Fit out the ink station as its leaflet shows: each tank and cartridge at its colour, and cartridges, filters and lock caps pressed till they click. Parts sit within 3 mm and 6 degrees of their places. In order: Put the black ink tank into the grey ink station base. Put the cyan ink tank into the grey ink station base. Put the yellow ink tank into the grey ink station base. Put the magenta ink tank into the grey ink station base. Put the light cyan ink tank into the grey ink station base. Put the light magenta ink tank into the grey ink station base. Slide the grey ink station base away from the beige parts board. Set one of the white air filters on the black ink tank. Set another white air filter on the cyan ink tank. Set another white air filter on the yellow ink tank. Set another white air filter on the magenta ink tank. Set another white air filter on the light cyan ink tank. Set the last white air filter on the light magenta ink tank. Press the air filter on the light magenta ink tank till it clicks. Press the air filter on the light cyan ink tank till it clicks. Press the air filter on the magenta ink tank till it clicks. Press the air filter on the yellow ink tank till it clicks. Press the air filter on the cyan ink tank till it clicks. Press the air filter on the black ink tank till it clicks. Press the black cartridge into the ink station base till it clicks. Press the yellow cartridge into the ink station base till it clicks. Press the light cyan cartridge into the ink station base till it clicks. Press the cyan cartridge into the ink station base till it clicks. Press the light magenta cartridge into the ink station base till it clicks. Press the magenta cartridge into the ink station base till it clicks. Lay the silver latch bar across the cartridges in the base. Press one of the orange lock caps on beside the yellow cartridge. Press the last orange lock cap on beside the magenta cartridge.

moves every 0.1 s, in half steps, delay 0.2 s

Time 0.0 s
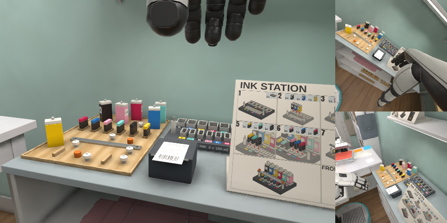C516 R502489301500600500525500597136t521485675i530648677m506649678r482650673l460647646e398441261

hold
B503498500
B510491500
R501500502 B519483500
B529474500
B537467500
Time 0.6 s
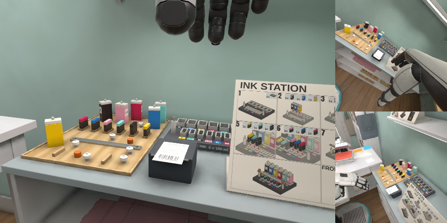C516 R506488303500600501525499597136t521484675i530648677m506649678r482650673l460647646e402441264

B542463500
B545460500
B546459500
B546460500
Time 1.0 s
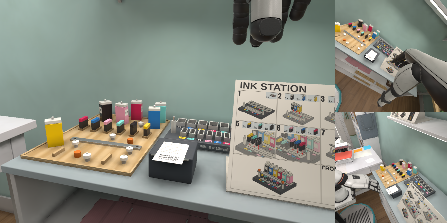C516 R526489317500600501525499597136t521484675i530648677m506649678r482650673l460647646e422441278

B543463500
B538467500
B532472500
B522480500
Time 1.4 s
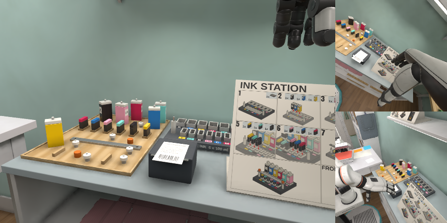C516 R547489331500600500525500597136t521484675i530648677m506649678r482650673l460647646e442441292

B513488500
hold
hold
hold
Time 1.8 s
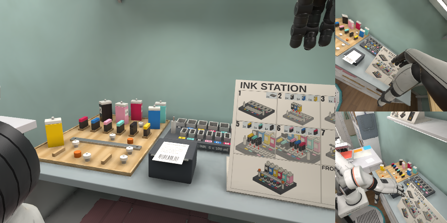C516 R554489336500600500525500597136t521484675i530648677m506649678r482650673l460647646e450441297

hold
hold
hold
hold
Ri499500500m500495500
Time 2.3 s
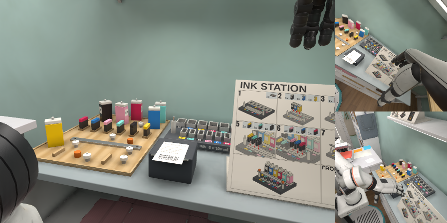C516 R554489336500600500525500597136t521484675i530648677m506649678r482650673l460647646e450441297

Ri496500500m500466495r500478502l501493503
Ri494500500m501428470r500439488l503462509
Ri493500499m502427443r503412448l509419487
Rm503454439r504434425l509417448
Rm502483463r503471442l506451435
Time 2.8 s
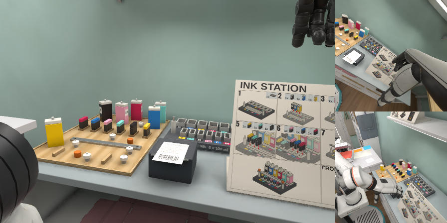C516 R554489336500600500525500597107t521484675i524647677m507579648r483585657l464603654e450441297

Rm501496487l502490457
Rm500498493l500503482
Rt500501500i499500500r500501494l500502493
R495492507t500507501i500495500
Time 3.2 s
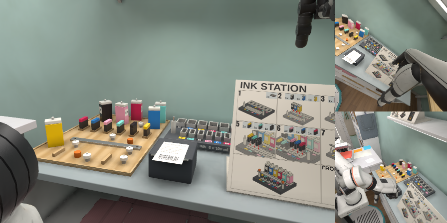C516 R554489336500600500525500597097t521484675i522643678m509563610r486556600l470555589e450441297

R489484519500502500500t500512501i500490500
R479494542500504500500t500516501i500489500
R466514566500506500500t500513500i500490499l501500500
R455526583500508500500t500513500i500489500
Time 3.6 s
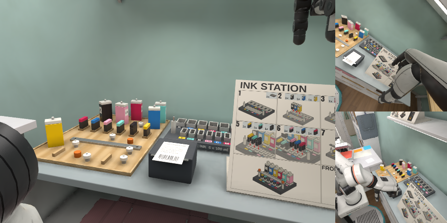C516 R552487340500600500526500597080t522497677i521633678m508562606r486557594l469556585e448441297

R451526590501508497500t500513500i500488500
R448528596503508496500t500513500i500487500
R447528594504510498500t500511500i500489500
R445528595504510498500t500509500i500495500
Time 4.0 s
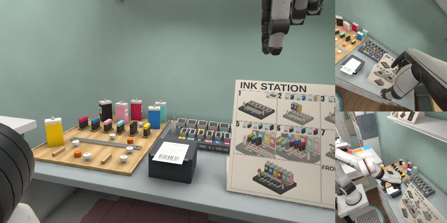C516 R542493359500600499532501595056t522513677i521618678m508562606r486557594l470556585e440441295

R447526590504508498500t500503500i500497500
R443526592504508498500t500502500
R442526590504508500500t500504500i500493500m500500499r500501499l500500499
R442526588504508500500t499500500i500499500l500499500
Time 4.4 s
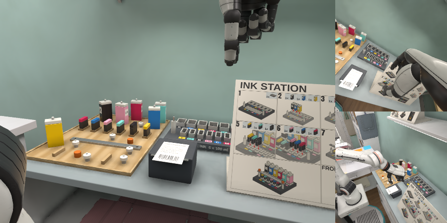C516 R531499380500600499539500592045t522520677i521612678m508562606r486557594l470556585e437441291

R440526589504508498500t500501500l500499500
R436526591504508498500t500499500l500500501
R436528586504508500500
R435530585503508501500m500500501
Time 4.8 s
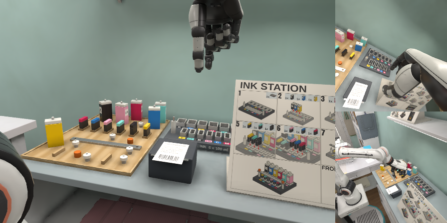C516 R518505399500600500544500590043t522522677i521611678m508562605r486557594l469555585e439441291

R433528584503508501500l501500500
R431528585504508500500
R430528583504506498500
R427528582503506501500
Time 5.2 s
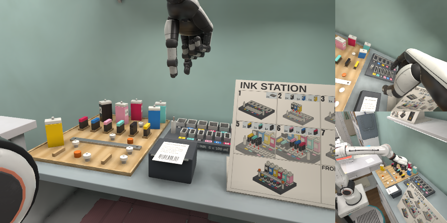C516 R506510416500600500549500587044t522522677i521611678m508562606r486558594l470555585e443441294

R428528579503508501500
R428528575503508501500
R425530574503508501500
R424530575503508501500
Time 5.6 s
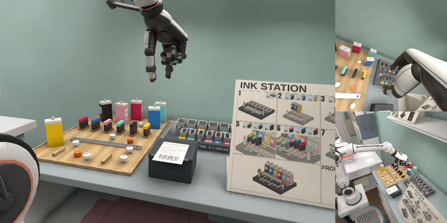C516 R489517435500600500555499583044t522522677i521611678m508562606r486558593l470555585e447441306

R425530574503508501500
R426530571503508501500
R424532570502510499500
R424530568502510499500
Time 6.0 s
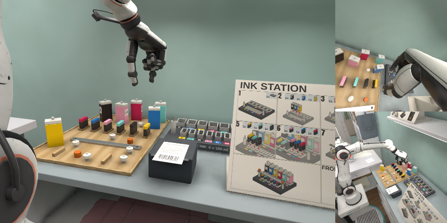C516 R472524452500600501561499579044t522522677i521611678m508562606r486558593l470555585e447444321

R422530567501508502500
R422532567501508502500
R424532566503510501500
R424532566503510501500
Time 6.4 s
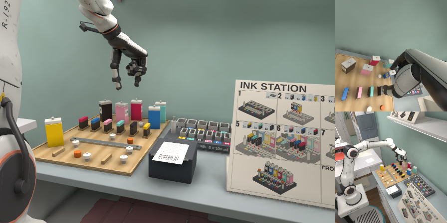C516 R455531468500600500567500575044t522522677i521611678m508562606r486558593l470555585e443451337

R423532564502508499500
R424534563502508499500
R428532561503510501500
R438528554503508501500
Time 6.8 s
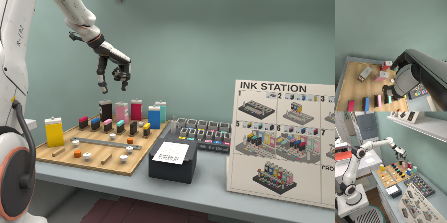C516 R438539482501600500572499569044t522522677i521611678m508562606r486558593l470555585e435463354

R448524544501506502500
R467520528501504502500
R482516514503502501500
R494508505
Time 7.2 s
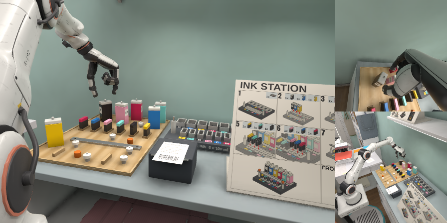C516 R427545493500600500576500565044t522522677i521611678m508562606r486558594l470555585e428477366

R500500500
hold
hold
hold
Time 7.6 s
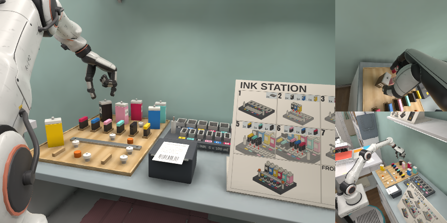C516 R426546494500600501576499565044t522522677i521611678m508562606r486558593l470555585e428478367

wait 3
R503496496
R504496495
hold
hold
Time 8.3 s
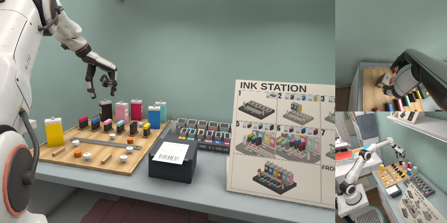C516 R426546493500600501576499565044t522522677i521611678m508562606r486558594l470555585e428478367

R501498497
Rt500502500i500499500
R506508495497502499500t500506500i500495500
R512522494
R513536495497502499500t500505500i500495500
R507540496t500504500i500495500
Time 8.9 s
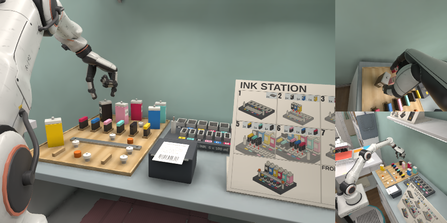C516 R427549493501600500577500564037t522526677i522608678m508562606r486558593l470555585e428478367

R503538496t500504500i500495500
R501530497t500504500i500495500
R501522497t500504500i500495500
R501512497t500504500i500495500
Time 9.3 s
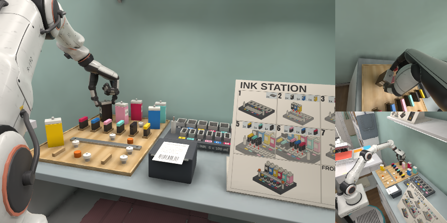C516 R428557493501600499577500564030t522531677i522603678m508562606r486558593l470555585e428480368

R503506496t500499500i499499500
R503500496t500503499i500496499m500500499l500500499
R504478495500498500500t500507499i500493499m500500496r500500496l500501497
R509446495t501510498i501490498m500499495l501500496
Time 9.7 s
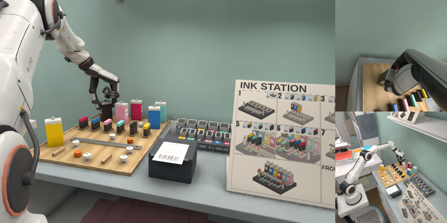C516 R428559493501600499577500564029t522532677i522601678m509562606r486558593l470555585e428480368

R518414495501496502500m500500495r500500496l501501496
R528396493501494502500t501511498i501490498m500500495r500500496l501501496
R544398489500492500500m500500496r500500496
R560406485500488500500m500500496r500501496l501501497
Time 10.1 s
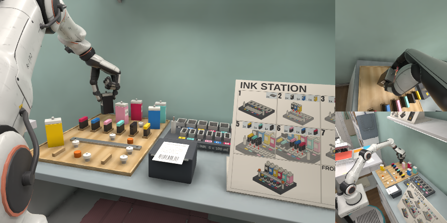C516 R431547492501600499575500566026t522533676i522599678m509562600r486557589l470556580e430477366

R579432480500484500500t500510498m500500496r500501496l500501497
R597456475500482500500m500500496r500501496l500501497
R609478472501480502500m500500496r499501496l500501497
R611488471501478502500i501490498m500501496r499501497l500501497
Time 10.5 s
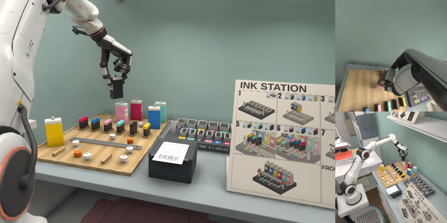C516 R448529488501600499567500574026t521533676i522599678m509562594r486558583l470558576e439465358

R611494471501478502500
R612496472500478500500m500502498r500502498l500501498
R612498472502480499500
R612498472503480501500
